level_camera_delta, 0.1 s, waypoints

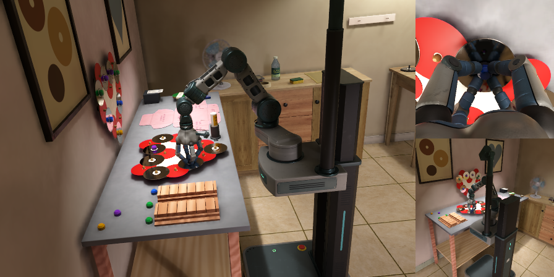R -150 753 1448, -1 100 -1, -93 -2 -36, 19, tips 0 -20 156, 20 0 156, 0 19 157, -18 0 156. Base. Camera 793, -4 41 91, 100 9 0

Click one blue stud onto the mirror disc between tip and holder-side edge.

R502502501501500498485t500516492i475500486m501474484r526500484 B500500500
